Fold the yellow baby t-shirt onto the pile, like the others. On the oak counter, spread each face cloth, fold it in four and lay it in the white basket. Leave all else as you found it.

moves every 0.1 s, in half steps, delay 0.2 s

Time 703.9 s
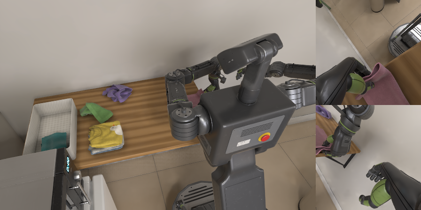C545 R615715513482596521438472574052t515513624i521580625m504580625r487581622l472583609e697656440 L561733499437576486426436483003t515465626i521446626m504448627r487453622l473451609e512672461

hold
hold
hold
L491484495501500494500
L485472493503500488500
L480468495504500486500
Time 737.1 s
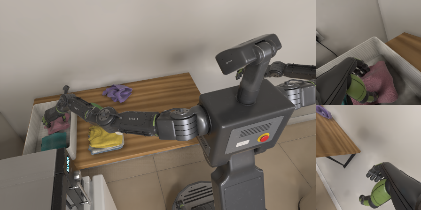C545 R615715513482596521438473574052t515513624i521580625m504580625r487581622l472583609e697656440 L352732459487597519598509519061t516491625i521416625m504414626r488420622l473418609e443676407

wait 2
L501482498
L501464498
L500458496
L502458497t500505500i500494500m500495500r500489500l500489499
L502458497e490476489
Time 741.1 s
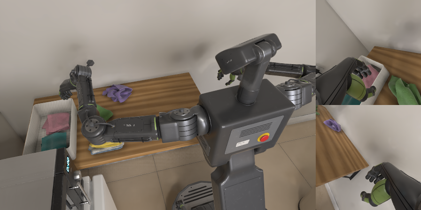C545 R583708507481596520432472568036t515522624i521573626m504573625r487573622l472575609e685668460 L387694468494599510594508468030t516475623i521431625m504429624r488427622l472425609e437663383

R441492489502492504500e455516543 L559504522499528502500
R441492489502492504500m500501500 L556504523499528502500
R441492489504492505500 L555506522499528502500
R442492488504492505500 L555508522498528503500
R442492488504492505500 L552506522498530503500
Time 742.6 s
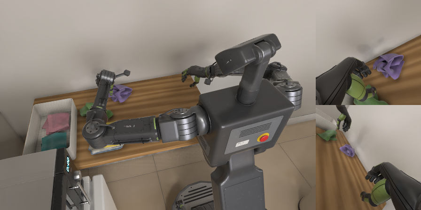C545 R531704499467592520422461549036t515522624i521572625m504573625r487573622l472575609e644683487 L428704487495599512540513409036t515479624i521427626m504428625r488427622l472425609e438666382

hold
hold
hold
hold
hold
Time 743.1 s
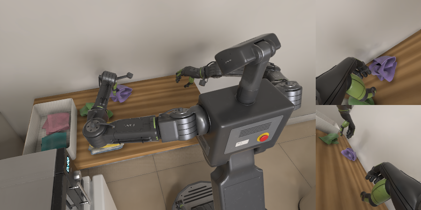C545 R525704498465591521421459546036t515522624i521572625m504573625r487573622l472575609e637684488 L431706489496599513530514406036t515479624i521427626m504428625r488427622l472425609e438667383

R503496499 L501500498
R504496500
L503498499
hold
hold
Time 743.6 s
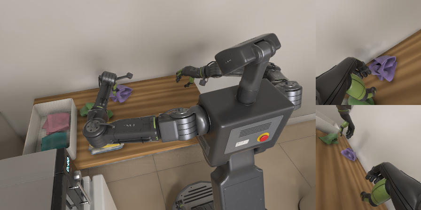C545 R525703499465591521421459546036t515522624i521572625m504573625r487573622l472575609e637684488 L431706489496599513531514406036t515479624i521427626m504428625r488427622l472425609e438667383

hold
L501498506507512500500
L499500513516522501500
L499502516519524500500
L499504516519524500500
L500504519519522500500
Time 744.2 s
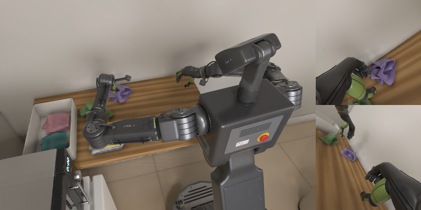C545 R525703499465591521421459546036t515522624i521572625m504573625r487573622l472575609e637684488 L431707492498598521520521404036t515479624i521427626m504428625r488427622l472425609e438667382

L503506518519522500500
L505508519520524498500
L505510519522524499500
L505512519521524501500
L504512521518524502500
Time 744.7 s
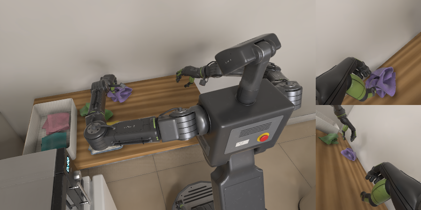C545 R525703499465591521421459546036t515522624i521572625m504573625r487573622l472575609e637684488 L431709498505592538500538408036t515479624i521427626m504428625r488427622l472425609e438670382

L505512522519524500500
L506512520521524501500
L506514520521524501500
L506516520519522500500
L508518521513516501500
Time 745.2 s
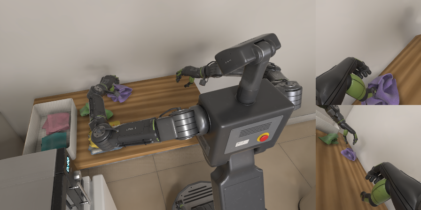C545 R525703499465591521421459546036t515522624i521572625m504573625r487573622l472575609e637684488 L431713504514585551482553417036t515479624i521427626m504428625r488427622l472425609e441681389

L510520522507508500500
L513522524504504500500
L513524524
L509514515
hold
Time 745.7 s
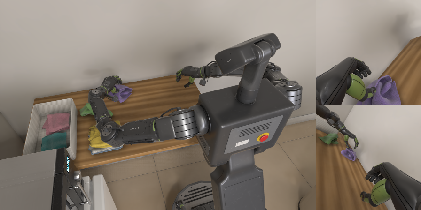C545 R525703499465591521421459546036t515522624i521572625m504573625r487573622l472575609e637684488 L433719511522579558473562426036t515479624i521427626m504428625r488427622l472425609e447691399

hold
hold
hold
hold
hold
L504496498
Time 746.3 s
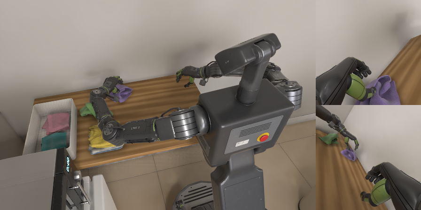C545 R525703499465591521421459546036t515522624i521572625m504573625r487573622l472575609e637684488 L434721513521579558472562426036t515479624i521427626m504428625r488427622l472425609e448692402

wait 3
L502502501
L502508504
L501508506
L500506507
L502504508
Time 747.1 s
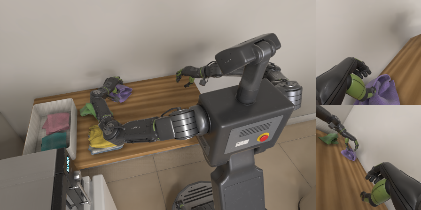C545 R525703499465591521421459546036t515522624i521572625m504573625r487573622l472575609e637684488 L434722514521579558472562426036t515479624i521427626m504428625r488427622l472425609e448692402

L504502509
L505502510
L505500510
L507500511
L507500511
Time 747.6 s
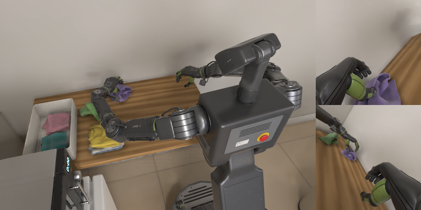C545 R525703499465591521421459546036t515522624i521572625m504573625r487573622l472575609e637684488 L434724517521579558472562426036t515479624i521427626m504428625r488427622l472425609e450693407

L507498511
L508496510
L508498510
L508498510
hold
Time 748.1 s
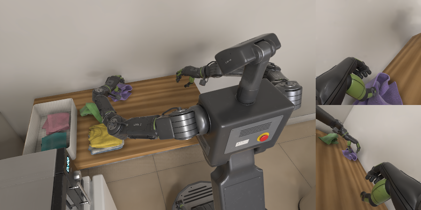C545 R525703499465591521421459546036t515522624i521572625m504573625r487573622l472575609e637684488 L435725520521579558472562426036t515479624i521427626m504428625r488427622l472425609e451693410

hold
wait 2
L503496499
L503496499497500501500
L504496500491500504500e493484507
L503498502485500505500
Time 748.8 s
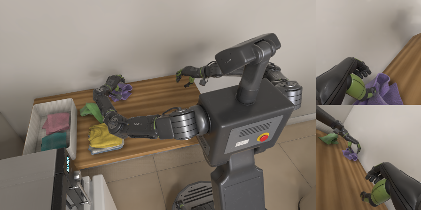C545 R525703499465591521421459546036t515522624i521572625m504573625r487573622l472575609e637684488 L436725522521579558472562426036t515479624i521427626m504428625r488427622l472425609e452693412

L505498503482500506500
L505498503481500507500
L505498503480498509500
L505500503481498507500
L505498503481500507500
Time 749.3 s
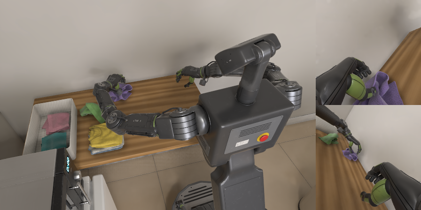C545 R525703499465591521421459546036t515522624i521572625m504573625r487573622l472575609e637684488 L436725522518587547470550419036t515479624i521427626m504428625r488427622l472425609e450688414

L505498503481502507500
L505500503481500507500
L506500501481500507500
L504500500481500507500
L505500503481500507500
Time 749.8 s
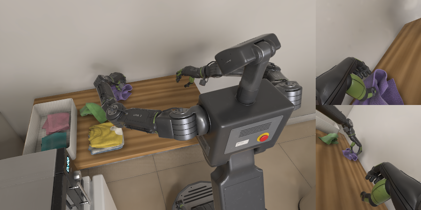C545 R525703499465591521421459546036t515522624i521572625m504573625r487573622l472575609e637684488 L436726523511595530467532411036t515479624i521427626m504428625r488427622l472425609e451682420

L505500503481500507500
L506500501482500506500
L504498500488500504500
L503496499496500502500
hold
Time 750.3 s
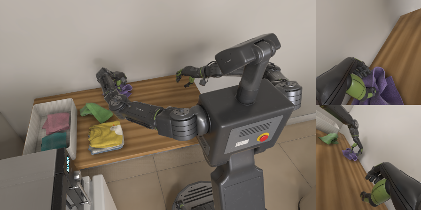C545 R525703499465591521421459546036t515522624i521572625m504573625r487573622l472575609e637684488 L437728524505599513465514407036t515479624i521427626m504428625r488427622l472425609e454677428

hold
hold
hold
L507496497
hold
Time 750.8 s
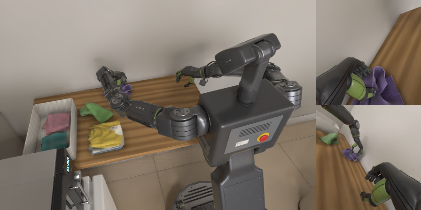C545 R525703499465591521421459546036t515522624i521572625m504573625r487573622l472575609e637684488 L436728524504599511465512407036t515479624i521427626m504428625r488427622l472425609e454676429

hold
hold
L501498494t500495500i500506500m500505500r500506500l500505500
L501498491
L502498489t500495500i500506500m500505500r500506500l500505500
L502496489t500495500i500506500m500505500r500506500l500505500
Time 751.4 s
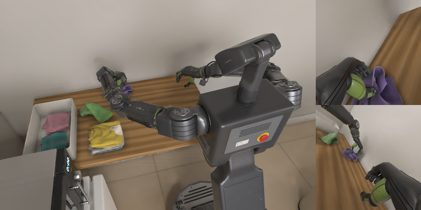C545 R525703499465591521421459546036t515522624i521572625m504573625r487573622l472575609e637684488 L436728523504599511465512407031t515477624i521430626m504430626r488430622l472428609e454676428

L501496491t500496500i500506500m500505500r500506500l500505500
L501498491t500496500i500507500m500505500r500506500l500505500
L501498491t500496500i500507500m500505500r500506500l500506500
L501496491t500495500i500507500m500505500r500506500l500506500
L501496491t500495500i500507500m500506500r500506500l501506500
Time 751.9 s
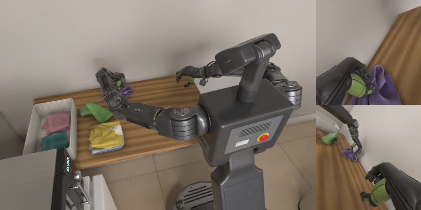C545 R525703499465591521421459546036t515522624i521572625m504573625r487573622l472575609e637684488 L436728521504599511465512407016t515470624i521440626m504438626r488440622l472436609e452677425

L501498491t500495500i500507499m500506500r500506500l501506500
L502498492t500495500i500508499m500506500r500506499l500506500
L503498495t500495500m500506500r500506499l500506500
Lt500494500i500504499m500506500r500505500l500506500
Lt500494499m500506499
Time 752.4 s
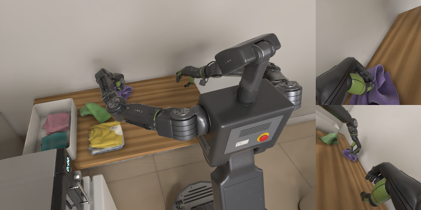C545 R525703499465591521421459546036t515522624i521572625m504573625r487573622l472575609e637684488 L435728520504599511465512407000t515463625i521450626m504447626r488449622l472446609e451677423

Lt500492499
hold
Lt501493499
Lt501493497i499504498
Lt502486494i499508497m500504498
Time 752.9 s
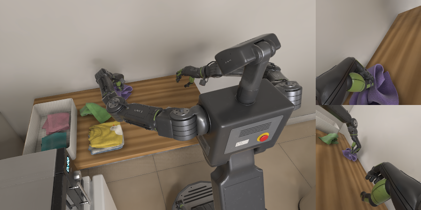C545 R525703499465591521421459546036t515522624i521572625m504573625r487573622l472575609e637684488 L435728520504599511465512407000t514460626i521450625m504452626r488453622l472451609e451677423

Lt502479491i498512495m500506497
Lt503478491i498513495
hold
hold
L502486497503500499500t504480492m501505497r500499500
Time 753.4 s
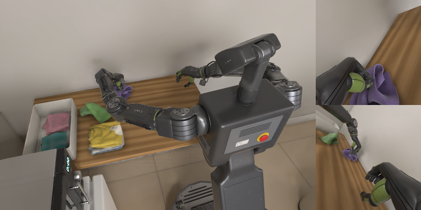C545 R525703499465591521421459546036t515522624i521572625m504573625r487573622l472575609e637684488 L435728520504599511465512407000t513457624i519450625m503453625r488453622l472451609e451677423

L503474495506500499500t503491496i502505498m500496500r499492501l499494501e492490490
L504470493506500499500t502510500i502489501m500486501r499482501l498483501
L504472493506500499500t502521501i502480501m499475502r499476500l499478500
L502476492508498498500t502521501i501480501m501483500r501482499l501484499
L504478490509496496500i501485499m501488499r501491499
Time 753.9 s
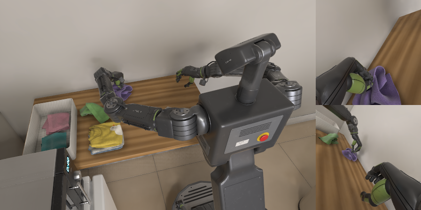C545 R525703499465591521421459546036t515522624i521572625m504573625r487573622l472575609e637684488 L435724519505599514465515408001t514462624i520446626m503444626r487441623l471439611e449676421

L502480485509496496500r501497499l501495499
L503480480508496498500i500497499
L502480478508494498500r500499500
L501482475509494496500
hold
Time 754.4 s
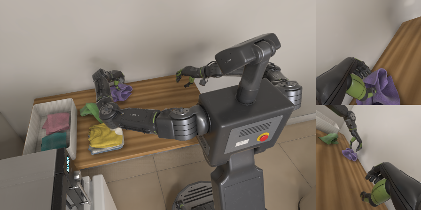C545 R525703499465591521421459546036t515522624i521572625m504573625r487573622l472575609e637684488 L435719516507597523469524408038t515480625i521427625m504427626r488427621l472425609e445676413

L503496495
R503498499
hold
L503496499502502501500
L498496503505508503500
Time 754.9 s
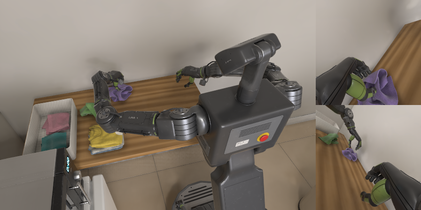C545 R525703499465591521421459546036t515522624i521572625m504573625r487573622l472575609e637684488 L435717514508596526471527408038t515480625i521427625m504427626r488427622l472425609e443676407

L495498511509512508500
L495502516511514509500
L495504516511516509500
L496502514511516509500
L495502511511514509500
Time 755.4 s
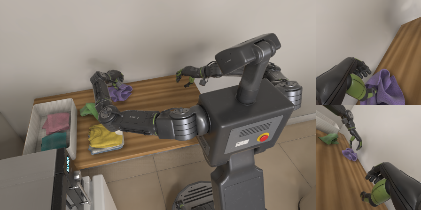C545 R525703499465591521421459546036t515522624i521572625m504573625r487573622l472575609e637684488 L434718517506595532461532413038t515480625i521427625m504427626r488427622l472425609e445678410

L496504510511514509500
L499506509511516509500
L499506509511516509500
L500504507511514509500
L501506506507510507500
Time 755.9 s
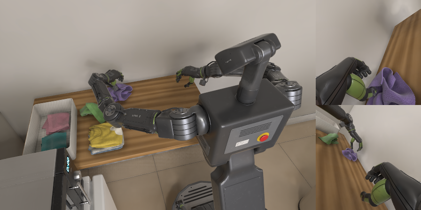C545 R525703499465591521421459546036t515522624i521572625m504573625r487573622l472575609e637684488 L432720521504591541446536424038t515480625i521427625m504427626r488427622l472425609e449680417

L501508503504506505500
L502510504
L502512504
L505514503
L505514503
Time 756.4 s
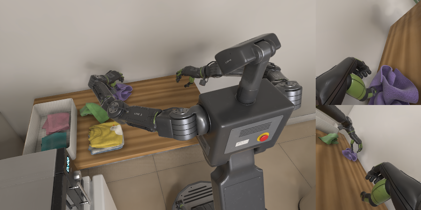C545 R525703499465591521421459546036t515522624i521572625m504573625r487573622l472575609e637684488 L431723523502589545440537430038t515480625i521427625m504427626r488427622l472425609e452681422

L505514503
L508512502
L511512502
L513512501
L515506502
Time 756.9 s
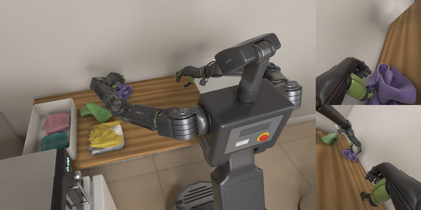C545 R525703499465591521421459546036t515522624i521572625m504573625r487573622l472575609e637684488 L432727525502589545440537430038t515480625i521427625m504427626r488427622l472425609e455682426

L518502502
L518498502
L518496502
L521496504
L522498502
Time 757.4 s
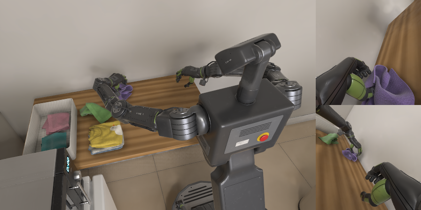C545 R525703499465591521421459546036t515522624i521572625m504573625r487573622l472575609e637684488 L435729526502589545440537429038t515480625i521427625m504427626r488427622l472425609e455684425

hold
L506496499
hold
hold
hold
L499482494500498500500
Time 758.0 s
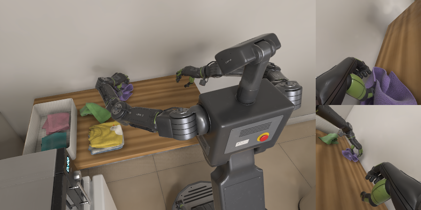C545 R525703499465591521421459546036t515522624i521572625m504573625r487573622l472575609e637684488 L438729527502589545440537429038t515480625i521427625m504427626r488427622l472425609e455685424

L496468491498496499500e485484491
L497466489498494496500
L499472490498494496500
L504478490499490494500
L509480489498484492500
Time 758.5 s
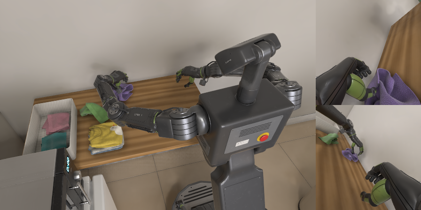C545 R525703499465591521421459546036t515522624i521572625m504573625r487573622l472575609e637684488 L437724525502590544443537427038t515480625i521427625m504427626r488427622l472425609e452683421

L516484489499478490500
L521484489500474488500
L522488488498474487500
L521492489501474487500
L520500491502474485500
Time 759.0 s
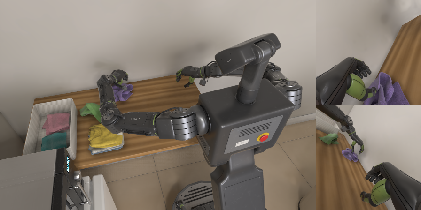C545 R525703499465591521421459546036t515522624i521572625m504573625r487573622l472575609e637684488 L440720523502590543461541417038t515480625i521427625m504427626r488427622l472425609e447683411

L518506494502474485500
L515510495503474488500e491484485
L515512495503474488500
L511504497504484490500
hold
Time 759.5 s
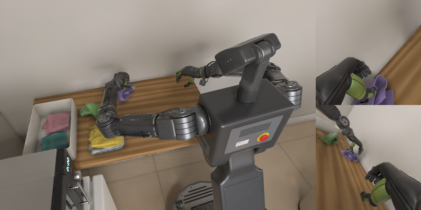C545 R525703499465591521421459546036t515522624i521572625m504573625r487573622l472575609e637684488 L444722521503589546488546412038t515480625i521427625m504427626r488427622l472425609e443680404

L504498498
hold
hold
L503502502
L506506506
L506508509
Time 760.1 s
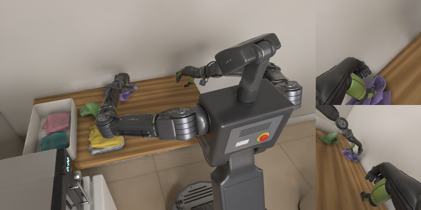C545 R525703499465591521421459546036t515522624i521572625m504573625r487573622l472575609e637684488 L445723521504588547493547412038t515480625i521427625m504427626r488427622l472425609e443679402

L505506510
L505506510
L505504510
L504504509
L504504509
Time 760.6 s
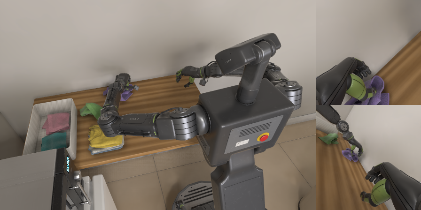C545 R525703499465591521421459546036t515522624i521572625m504573625r487573622l472575609e637684488 L445726524504588547493547412038t515480625i521427625m504427626r488427622l472425609e444681406

L503502511
L503502511
L504502512
L504502512
L503500511
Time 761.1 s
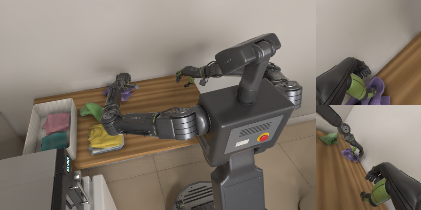C545 R525703499465591521421459546036t515522624i521572625m504573625r487573622l472575609e637684488 L445727528504588547493547412038t515480625i521427625m504427626r488427622l472425609e446683409

L503498511
L502496513
L502496513
L502498513
L500498512
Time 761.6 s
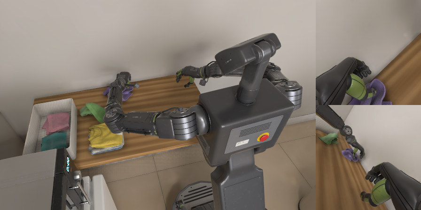C545 R525703499465591521421459546036t515522624i521572625m504573625r487573622l472575609e637684488 L445728532504588547493547412038t515480625i521427625m504427626r488427622l472425609e448684413

L503496507
hold
hold
hold
hold
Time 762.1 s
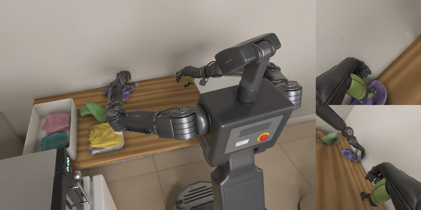C545 R525703499465591521421459546036t515522624i521572625m504573625r487573622l472575609e637684488 L445728534504588547493547412038t515480625i521427625m504427626r488427622l472425609e450685416

L501496498
hold
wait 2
L503498495t500493500i500505500m500506500r500505500l500506500
L502502492
L501502491t500494500i500505500m500506500r500505500l501506500
